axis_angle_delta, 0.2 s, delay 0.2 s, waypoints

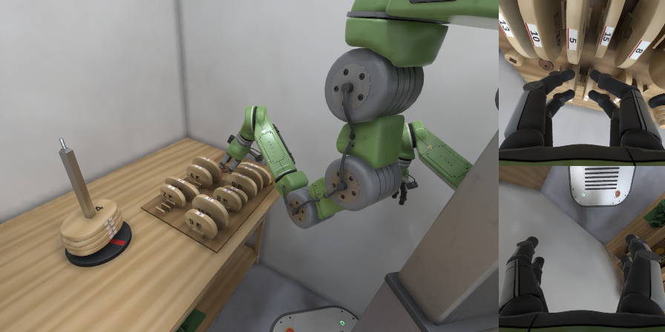R 261 -141 131, 0 0 -100, 0 100 0, 126, tips 18 -74 147, 18 74 147, -18 74 147, -18 -74 147. L 485 376 155, 37 26 -89, -80 57 -16, 21, tips 18 19 147, 18 -18 146, -18 -19 147, -18 19 147. Base. Camera -273 480 637, 82 -20 -53, -19 -98 8

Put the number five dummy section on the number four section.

right position: -0.1 0.0 0.0; rotation: 0.54 -0.83 -0.15 0.1
left position: -1.6 -5.1 -0.8; rotation: 0.11 0.85 -0.52 7.7; gripper: 2.1; index: 0.0 0.2 0.0; middle: 0.0 0.0 0.0; ring: 0.0 0.0 0.0
base: 0.0 0.0 0.0
